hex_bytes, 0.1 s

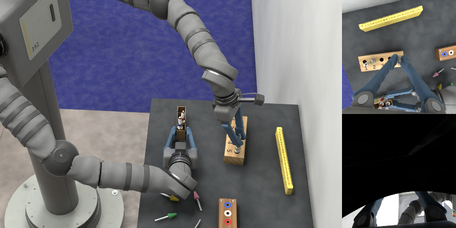R 38 1366 1127, 3 29 96, -100 0 3, 26. L 208 1291 1043, 28 95 -11, -42 2 -91, 8. Camera 1393, 0 75 66, 100 0 0

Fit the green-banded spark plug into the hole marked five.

800800800800800800D307F57FF823800800800FFF
